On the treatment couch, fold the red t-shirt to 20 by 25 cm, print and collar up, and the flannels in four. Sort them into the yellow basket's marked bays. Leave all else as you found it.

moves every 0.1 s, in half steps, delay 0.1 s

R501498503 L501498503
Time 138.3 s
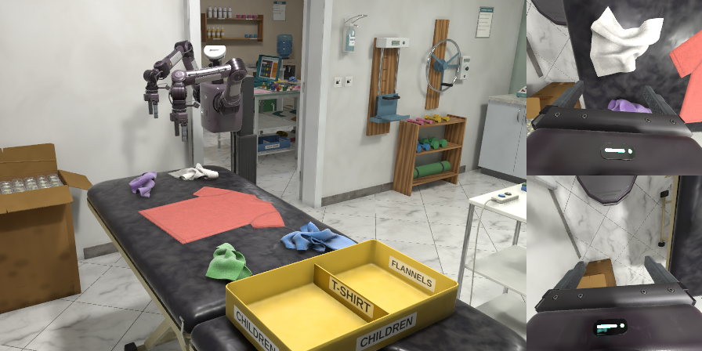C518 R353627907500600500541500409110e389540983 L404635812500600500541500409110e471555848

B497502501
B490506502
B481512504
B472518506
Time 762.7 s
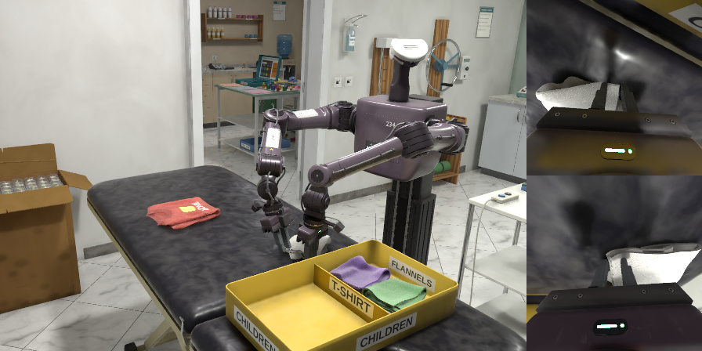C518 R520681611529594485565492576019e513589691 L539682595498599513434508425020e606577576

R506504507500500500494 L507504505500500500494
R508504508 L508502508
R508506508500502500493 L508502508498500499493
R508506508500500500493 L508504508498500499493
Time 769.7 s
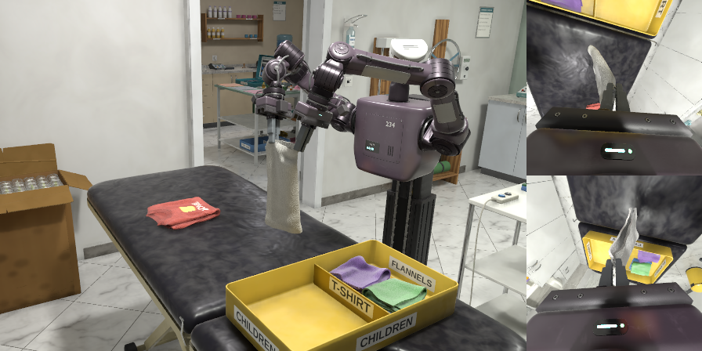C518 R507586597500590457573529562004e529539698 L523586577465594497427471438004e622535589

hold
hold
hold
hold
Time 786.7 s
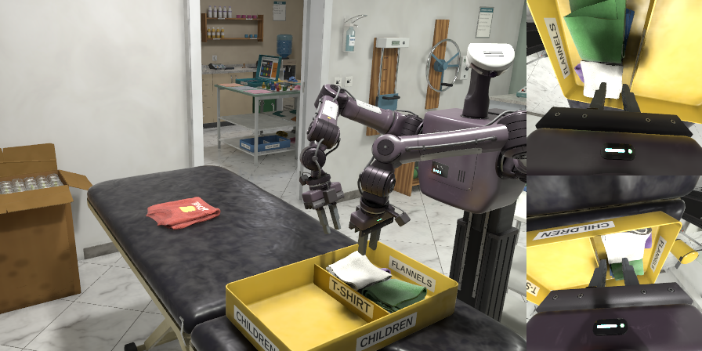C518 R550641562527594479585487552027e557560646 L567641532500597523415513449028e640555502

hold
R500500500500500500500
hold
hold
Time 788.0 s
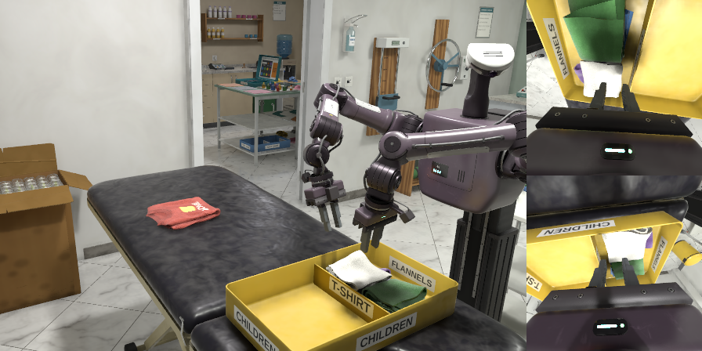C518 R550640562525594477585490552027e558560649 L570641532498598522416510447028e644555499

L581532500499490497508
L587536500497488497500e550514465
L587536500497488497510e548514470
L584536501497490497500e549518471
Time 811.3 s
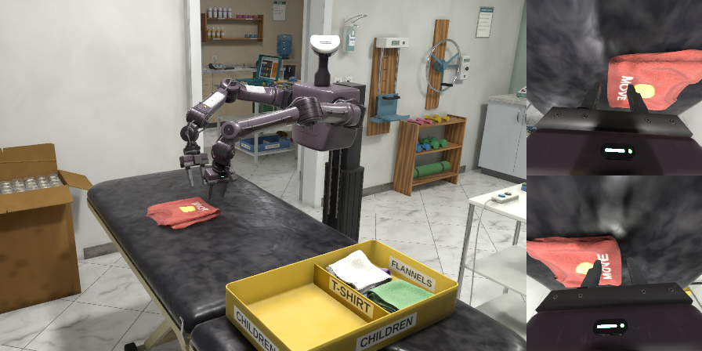C518 R435665721517594470585501552046e464576804 L455665688481594528415498448047e542576675

R507554490e504532476 L500554500
R503554497e504532476 L501554503499500502500
R504540502 L503542503
R503518503
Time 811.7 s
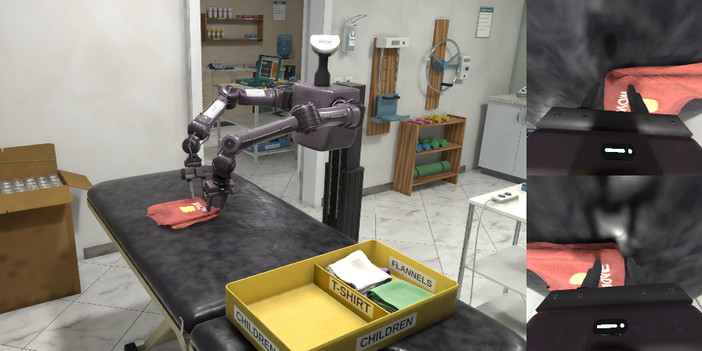C518 R435677718515594469585504553046e465582800 L454678688479594528415496447047e541583675

R503502503
L504498502
hold
hold
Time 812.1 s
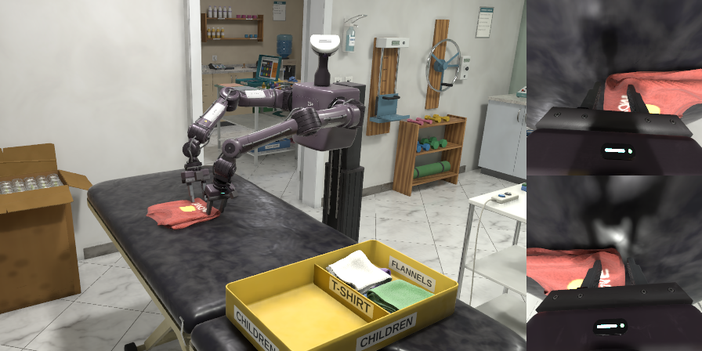C518 R435680718515594469585504553046e465584800 L454680688479594527415496447047e541584675

hold
hold
R504500502
R504504502 L502500501
R501506503 L502502501
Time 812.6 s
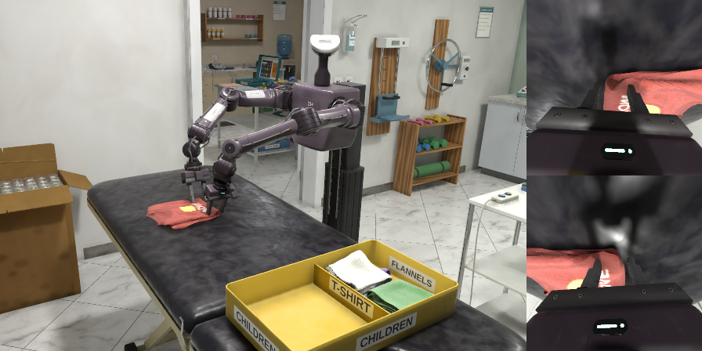C518 R435680718515594469585504553046e465584800 L454680688479594527415496447047e541584675

R501506503
R504506502
L504502502
hold
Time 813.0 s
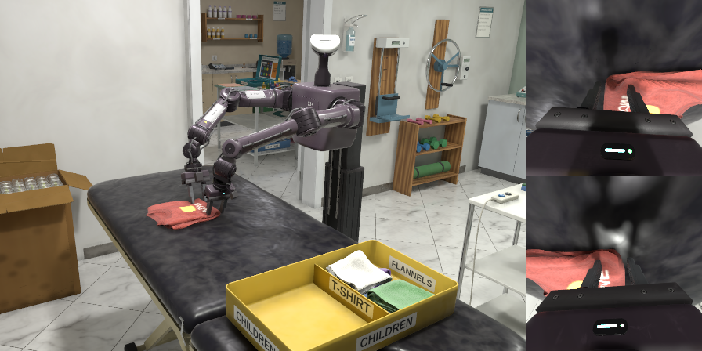C518 R435681718515594469585504553046e465585800 L454680688478594527415496447047e540585675

R503506503
L502502501
hold
hold
hold
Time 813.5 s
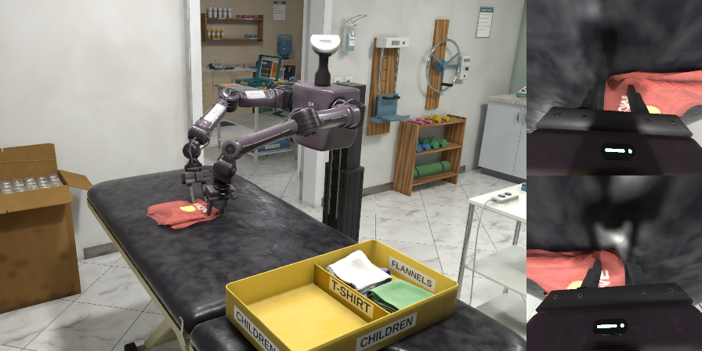C518 R435681718515594468585505553046e465585800 L454681688478594527415496447047e540585676

hold
R504506502498500504500 L502502501497500503500
R504508502495500507494 L502504501494500508493
R503506503495500507500 L503502503494500508500
hold
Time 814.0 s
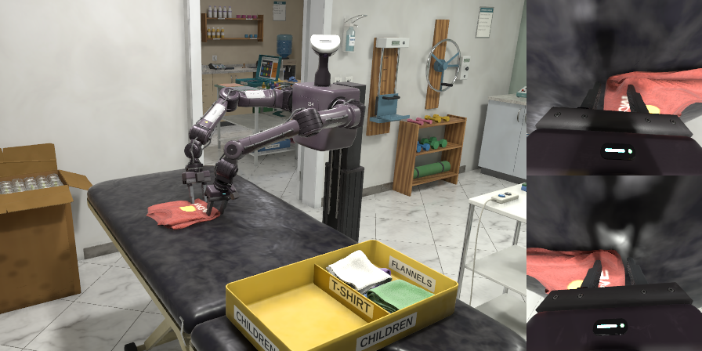C518 R435681718511593466585509553046e464585802 L454681688475594525415491448047e542585674

hold
R503506503501500498494 L502502501502500501493
R504506502 L500502500
R500506500503500499492 L498502499501500498493
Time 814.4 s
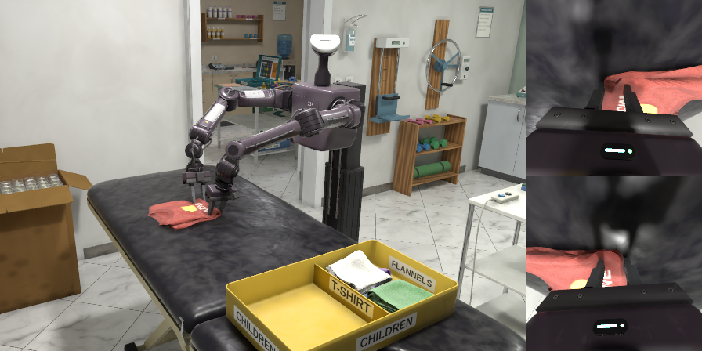C518 R435681718510593465584511553035e463585803 L454681688473593524416489448034e543585673

R498506499 L496502498
R498506499501500498493 L496504498500500500493
R496506498 L495504496
R496508498501500498490 L497504497501500498490
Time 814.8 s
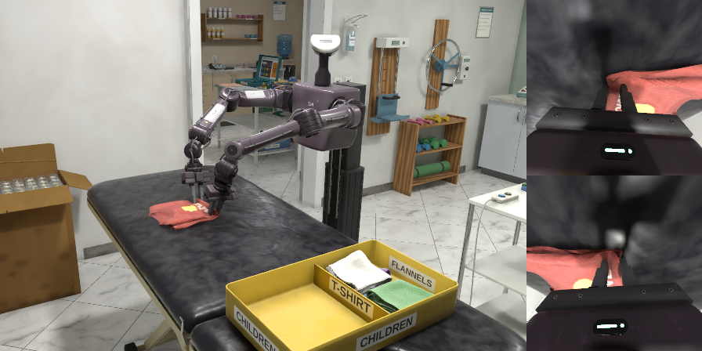C518 R434681717510593465584510553021e464585802 L453681687473593524416489447021e542585674

R494508498503500499490 L497504497499500497490
R496508500503500499493 L495504496498500499494
R494508499500500500493 L493504495500500500494
R491508496500500500495 L492506494501498498495
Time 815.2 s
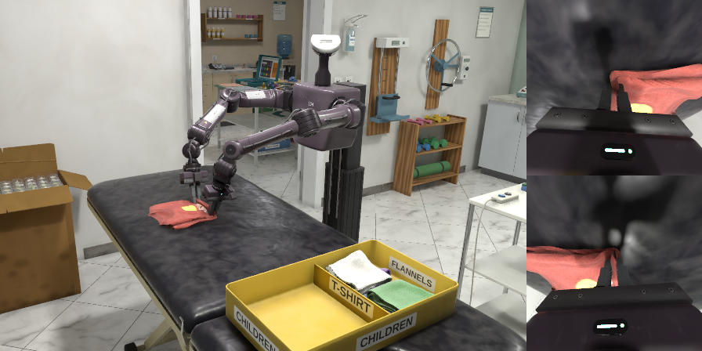C518 R432681716511593465584510553009e465586800 L451681686473593524415489448009e541586675

R493506497502500501495 L493504495
hold
hold
hold
hold
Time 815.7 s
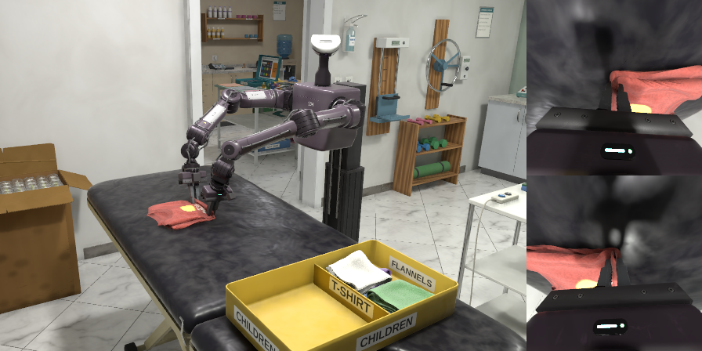C518 R431681715511593466584510553008e465586798 L450681685474593524416490447008e539586677

R499488502 L500486500
R497468501 L498466499497500501500
R496446500498500504500 L496442498497500503500
R494428498497500507500 L494426498496500505500
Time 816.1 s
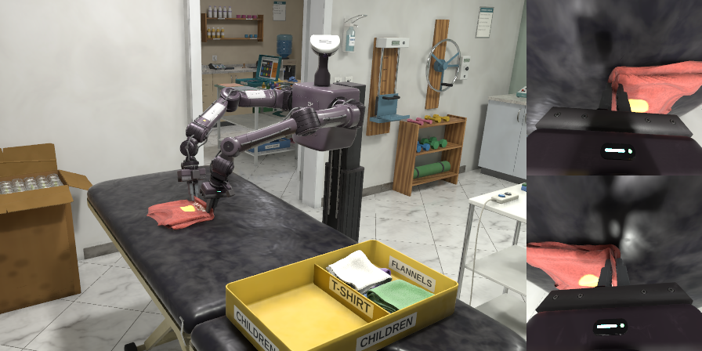C518 R430677715510593466584510553007e465584798 L449677685473594523416489447007e540584676

R489418495494502508500 L489418495494502508500
R482420490493502512500 L482422490493502512500
R474426484492500514500 L472426484492500514500
R467428479491500516500 L467426479491500516500
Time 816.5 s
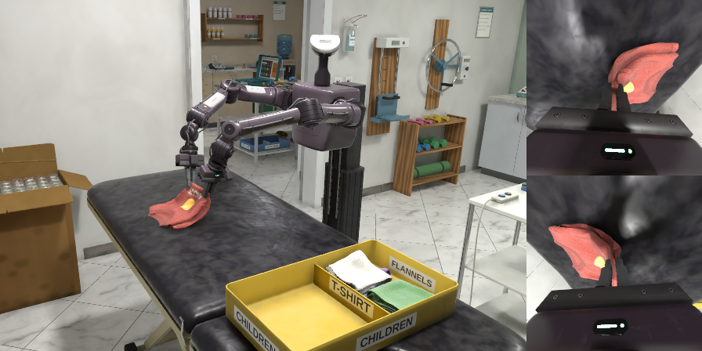C518 R427660713503592462584519551007e464576803 L445659683467592519417481448007e543576674

R463428480488500517500 L464428478490500518500
R463430480488500517500e509474495 L464430478490500518500e497474512
R463432480488500517500 L464432478488500517500
R462432477490500518500 L462432477488500517500
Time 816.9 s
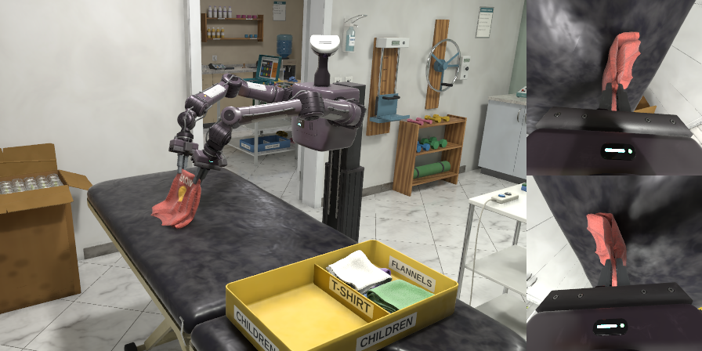C518 R418644708492589454580533549007e466569804 L437644678455589513420467450007e544569675

R459436474491500516500 L456436475490500518500
R455440472489500515500 L455440474491500516500
R453440473489502515500 L454440471491500516500
R455438474491502516500 L453438473491500516500
